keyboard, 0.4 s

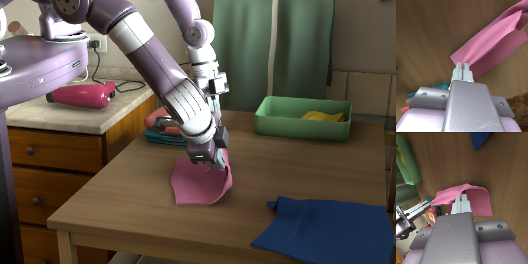R 37 483 1135, 29 78 56, -14 61 -78, 3. L 34 471 1335, 16 97 -18, -75 0 -66, 6. Base. Camera 1383, 0 34 94, 100 1 0

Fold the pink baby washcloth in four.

R> a14 f13 q3 x3 L> a26 f17 s1 i1 q2 j1 x2
